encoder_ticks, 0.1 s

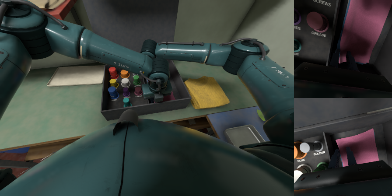R joints 80 24 -92 88 61 -78 -115, 551 -81 33, 35 -4 -94, 5 -100 6, 22. L joints 101 -3 -114 97 -92 64 -76, 377 -91 37, 17 -5 -99, 4 -100 5, 22. Torso joints 363. Base. Head -8 55. Camera 101 -10 458, 57 -8 -82, -14 -99 0
2960,2317,996,3053,2745,1165,745,22,3196,2010,756,3156,997,2773,1179,22,363,0,0,2048,1956,2673

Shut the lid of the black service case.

2962,2322,1000,3058,2748,1166,744,22,3198,2011,758,3157,1000,2775,1178,22,363,0,0,2048,1955,2672
